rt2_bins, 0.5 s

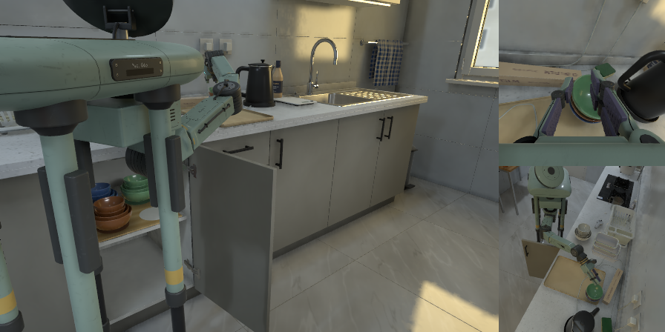R 1020 286 983, 73 53 -42, 66 -70 28, 30. Base. Camera -461 -596 1150, 86 39 -34, 42 -91 2

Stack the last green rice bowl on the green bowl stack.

0 139 141 110 128 128 128 191 128 128 128
